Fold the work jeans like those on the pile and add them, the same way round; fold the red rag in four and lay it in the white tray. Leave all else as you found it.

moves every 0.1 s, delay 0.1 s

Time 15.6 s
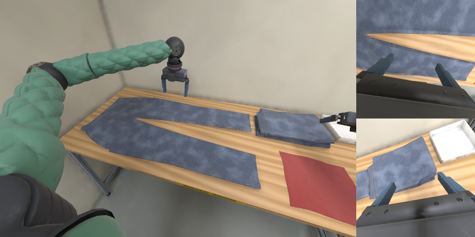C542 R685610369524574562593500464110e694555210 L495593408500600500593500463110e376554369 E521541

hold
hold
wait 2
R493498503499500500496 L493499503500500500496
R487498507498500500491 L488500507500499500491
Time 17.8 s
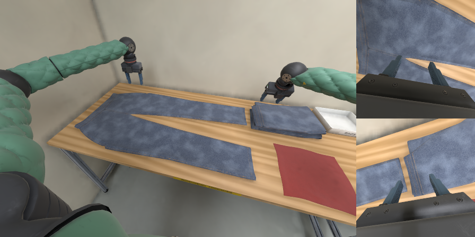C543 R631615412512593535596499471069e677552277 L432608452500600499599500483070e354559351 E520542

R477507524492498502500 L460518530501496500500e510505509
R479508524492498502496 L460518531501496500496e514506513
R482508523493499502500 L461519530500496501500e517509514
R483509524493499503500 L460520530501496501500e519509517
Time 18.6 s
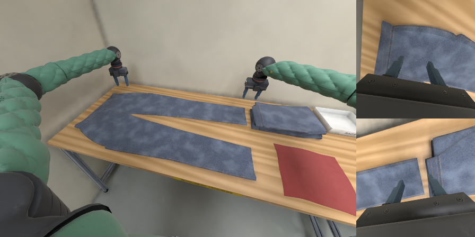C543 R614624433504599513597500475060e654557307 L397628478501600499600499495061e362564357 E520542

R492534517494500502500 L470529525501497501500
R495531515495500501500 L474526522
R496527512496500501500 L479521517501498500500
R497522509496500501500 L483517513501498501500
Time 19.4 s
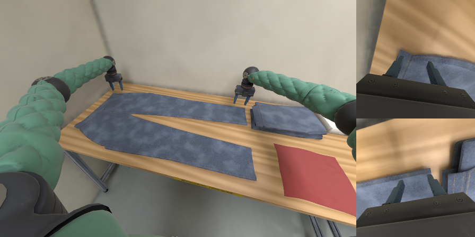C543 R611645443500600500597500475060e638568319 L380645493500600500600500500061e376572365 E520542

R500498498500500500500
L500498498500500500500
L501498498
R501499499
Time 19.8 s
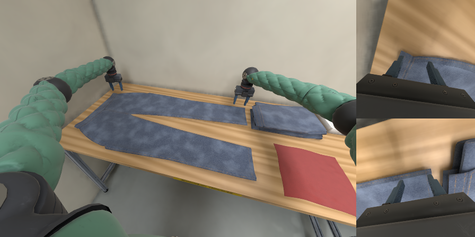C543 R610645444500600500597500475060e637568320 L379646493500600500600500501061e377572366 E520542

hold
hold
R501498498
R502498498
R502499498
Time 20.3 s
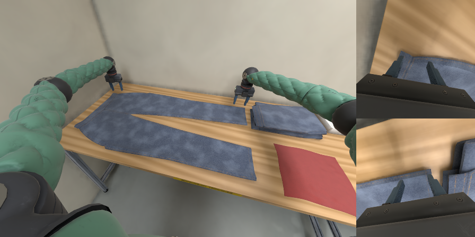C543 R611645444500600500597500475060e637568320 L379646493500600500600500501061e377572366 E520542

hold
hold
hold
R501500498 L501500497
R501503498 L502503497500501500500
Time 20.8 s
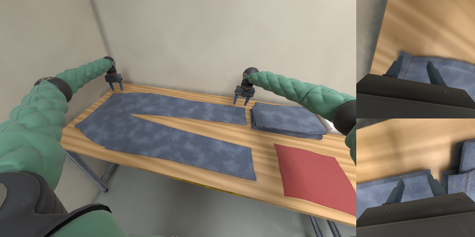C543 R611645444500600500597500475060e637568320 L379646493500600500600500501061e377572366 E520542

R501507498 L502506496500502500500
R501510499 L503508496
R501511499 L502509496500502500500
R501510498 L503509496
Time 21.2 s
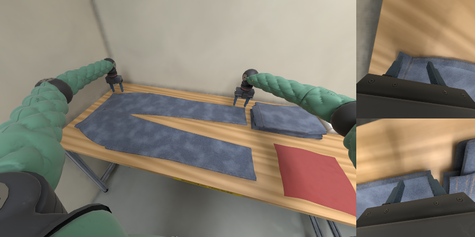C543 R611649444500600500597500475060e637570320 L380649493500600500600500499061e377573366 E520542

R501510498 L503508496501502500500e518507510
R501510498 L503508496501502500500
R501508498500500500497 L501506496
R501505498 L501505496500501500497
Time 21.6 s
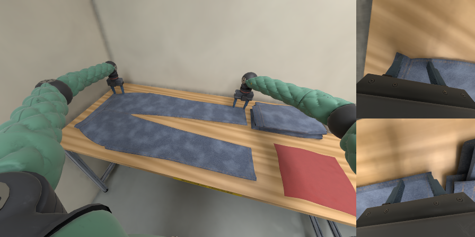C543 R612653443500600500597500475060e636572320 L381653492500600500600500496061e376574365 E520542

R501503499 L501502497500501500509
hold
hold
hold
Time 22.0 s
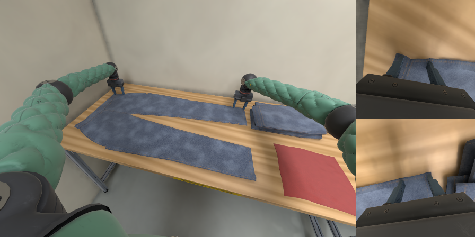C543 R612655444500600500597500475058e636573321 L381654492500600500600500495060e377575366 E520542

hold
R500502498500500500503
hold
hold
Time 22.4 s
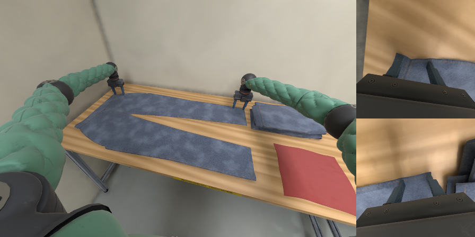C543 R612655444501600500597499475058e635573321 L381654492500600500600500495060e377575366 E520542

R499502499500500501494 L502502498500500500494
R498502499500500501490 L503502498500500500490
R497502499500500500490 L504502498500500499490
R497502499501500500490 L505502497500500499491
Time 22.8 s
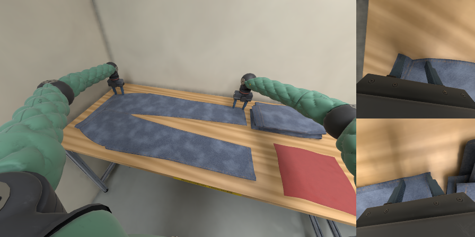C543 R611655444500600500597500475050e635573321 L381654492499600500600501495050e377575367 E520542

R497502499501500500490 L506502497
R497502499500500501490 L506502498500500499490
R497502499500500501495 L505502498
R497502499500501501490 L505502498500500499495
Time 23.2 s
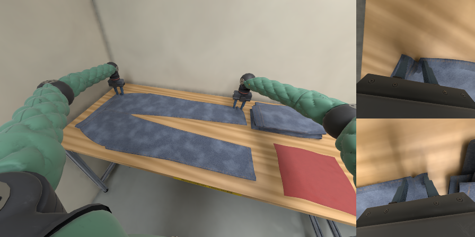C543 R610654445500600500597500475036e634573322 L382654492500600500600500495035e377575367 E520542

R497502499 L506502498
R497502499500500500493 L506502498501500500493
R496502499 L506502498
R497502499500500500494 L505502498500500499494
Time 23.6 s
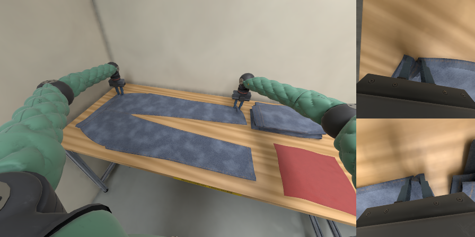C543 R609654445500600500597500474024e634573322 L383654492499600500600501495024e377575366 E520542

R496502499 L506502498
R497502499500500501493 L506502498500500499493
R496502499 L506502498
R496502499501500500495 L506502498500500499495
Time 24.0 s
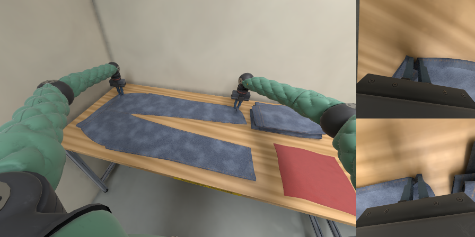C543 R608654445500600499597500474012e633573323 L385654492499600500600501495013e377575366 E520542

R496502500 L506502498
R496502500 L506502498
R496502499500500501500 L506502498
R496502499 L506502498
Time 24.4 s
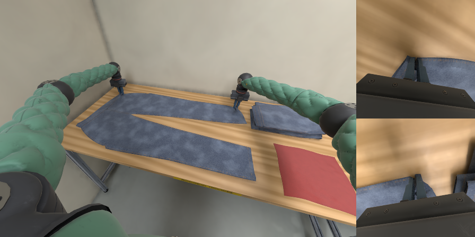C543 R606654446501600500597499474006e632573323 L386654492500600500600500495008e378575367 E520542

hold
hold
hold
R499497498 L502498497501500500500
R498490497501500500500 L502492497502500499500
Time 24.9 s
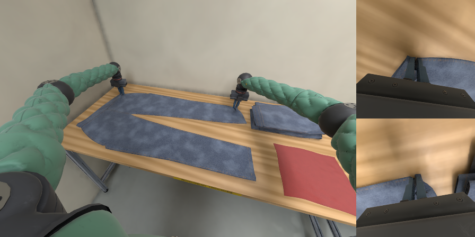C543 R606654446500600500597500474006e632573323 L387654492500600500600500495008e378575367 E520542

R498481495502500500495 L501483496
R499472493503500500500 L500474494503500499500
R499464490504500499500 L500467491504500499500
R498460487504500499500e509482496 L498463488504500499500e490489495
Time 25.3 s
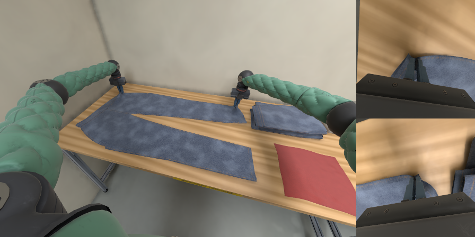C543 R605649444500600502597500474004e636569320 L387649490500600502600500494007e372573362 E520542

R496460482504500499500e512481493 L498462486504501499500e488488493
R495461479504500500500 L497462485504502499500e486489490
R494464474503500500500 L496464482503502499500e486491490
R494465471503500499500 L495465479503502499500
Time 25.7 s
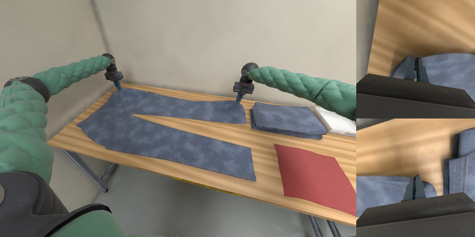C543 R603633438502600508597500475004e646560314 L386635486502600508600499493007e361567356 E520542

R493469468503500499500 L494467476503502499500
R493472466503500499500 L493470474504503499500
R492474463503500499500 L493472471504503499500
R492476462503500499500 L493474470503503499500
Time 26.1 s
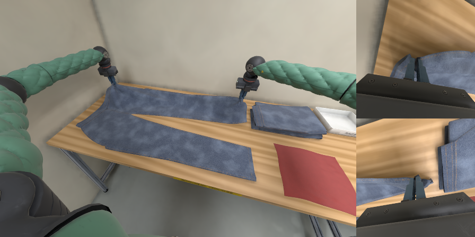C543 R600620425503599514597500474004e657553304 L384622477503599513599498489008e349562345 E520542

R492479461503500499500 L492476468503504499500
R491482460503500500500 L491478466503504500500
R490485458502500499500e513494484 L491482464504504500500
R491489458502500499500e512493484 L491485464504504500500
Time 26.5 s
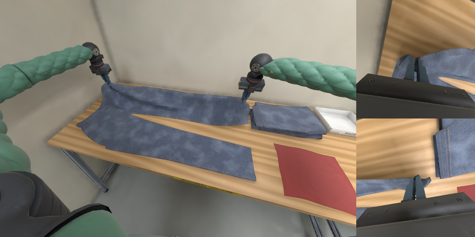C543 R596612410504598519597501475004e666548295 L381613464505598518599498484008e338559333 E520542

R491491459502500499500 L490489464503504500500
R492493461502500499500 L491492466503504500500
R492494466502500500500 L493493470502504500500
R494497470502500500500 L493495474502503500500
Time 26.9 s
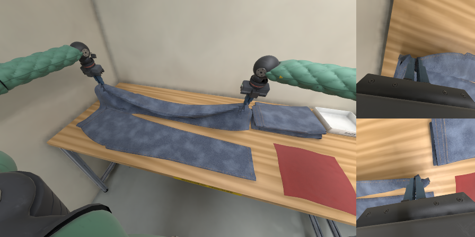C543 R592608395506597523597500475004e672545286 L377608451506597523598499479008e329557319 E520542

R496498477 L495496480502502500500
R498498484501500499500 L496497486
R499499492 L498498492500501500500
hold
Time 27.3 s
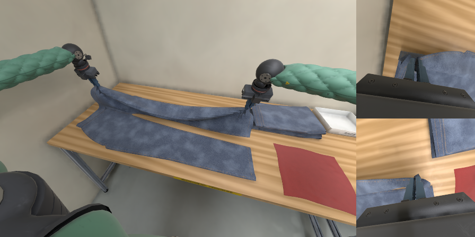C543 R590607386506597525597500475004e675545281 L375608443506596526597500476008e324556310 E520542

hold
hold
hold
hold
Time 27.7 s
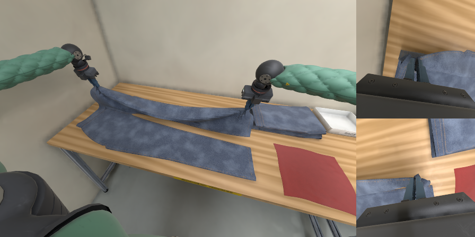C543 R590607385506597525597500475004e676545281 L375608442507597525597500475008e324556310 E520542

hold
hold
hold
hold
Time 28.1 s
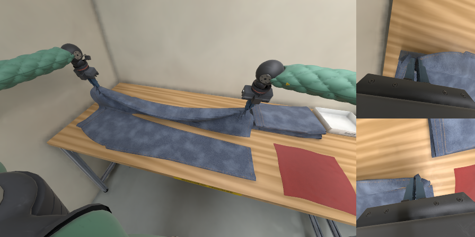C543 R590607385506597525597500475004e676545281 L375608442507597525597500475008e324556310 E520542

hold
hold
hold
hold
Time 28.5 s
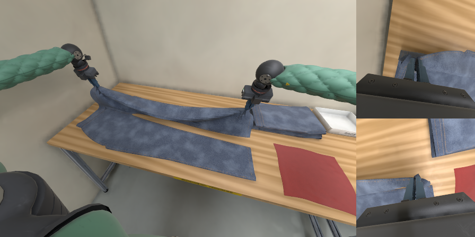C543 R590607385506597525597500475004e676545281 L375608442507597525597500475008e324555310 E520542

hold
hold
hold
hold
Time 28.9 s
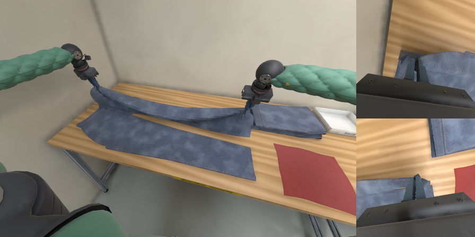C543 R590607385506597525597500475004e676545281 L375608442507597525597500475008e324555310 E520542

hold
hold
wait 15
R501498499 L500498500
R500498500 L500498501 B498499500
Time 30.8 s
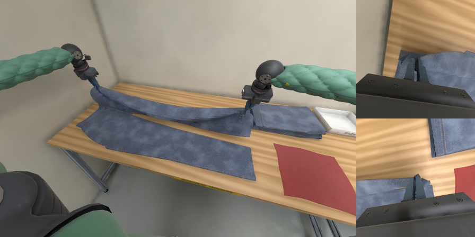C543 R590607385506597525597500475004e676545281 L375608442507597525597500475008e324555310 E520542

R500498502 L500498503 B497498500
R500498503 L500497503 B495498500
R500498505 L500496505 B494497500
R499499507 L499497507 B493496500
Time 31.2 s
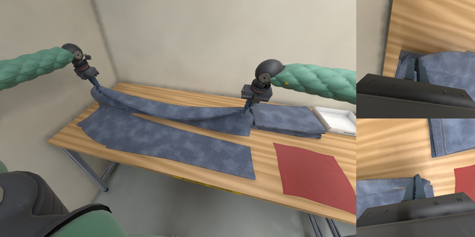C543 R589607386506597525597500475004e675545282 L374608444507597525597500475008e325556311 E520542

R499498508 L499497508 B492495500
R500499509 L499497509 B490495500
R500498510 L499497510 B489494500
R499498511 L498497511 B488494500
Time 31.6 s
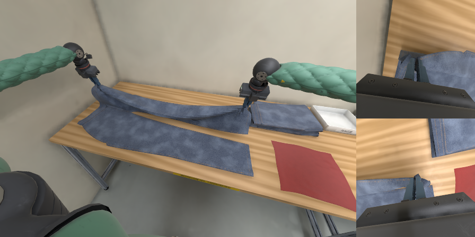C543 R589608390506597525597500475004e673546285 L374608448507597525597500475008e326556314 E520542

R499498513 L498497513 B487493500
R498498513 L498498514 B486493500
R499498514e488499516 L498498514e512501520 B486492500
R499498515 L498498515 B485492500
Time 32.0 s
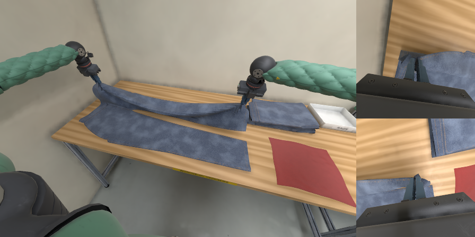C543 R588608397506597525597500475004e670546289 L373608455507597525597499475008e329557319 E520542

R499498515 L498496515 B485492500
R499498515 L498497515 B485492500
R498498516 L498497516 B485491500
R498498516 L498497516 B484491500
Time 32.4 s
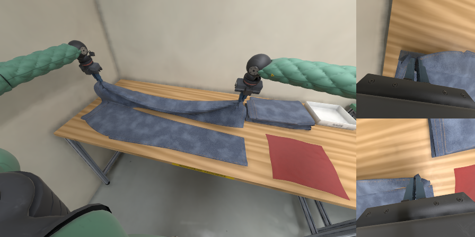C543 R587608403506597525597500475004e667545293 L372608461507597525597499475008e332557324 E520542

R499498515 L498497516 B484492500
R499497514 L498496515 B484492500
R498498515 L497497515 B485492500
R498498515 L498497515 B485492500
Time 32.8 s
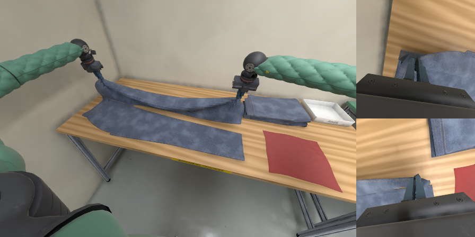C543 R586608410506597525597500475004e664546298 L371608468507597525597499475008e335558330 E520542

R499498514 L499497515 B486492500
R499498512 L499497513 B487493500
R499498511 L499497512 B488493500
R499498511 L498497511 B489494500
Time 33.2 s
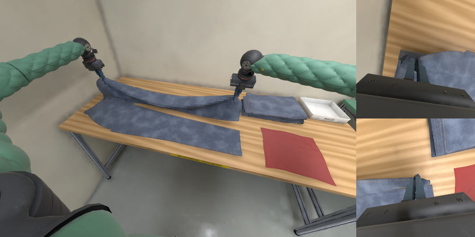C543 R585608416506597525597500475004e660546302 L370608474507597525597499475008e339559335 E520542

R499497510 L499497510 B489494500
R499498509 L499497508e514500517 B490495500
R500498507 L499497506 B492496500
R500498505 L499496506 B494496500
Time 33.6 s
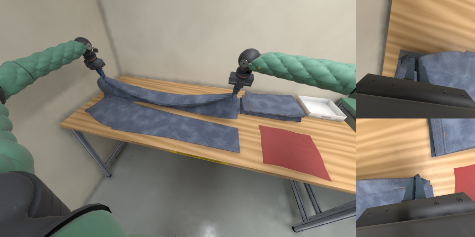C543 R585608421506597525597500475004e657546304 L370608478507597525597499475008e343559339 E520542

R500498505 L500498505 B494497500
R500498503 L500498504 B495498500
R500498501 L499497501
hold
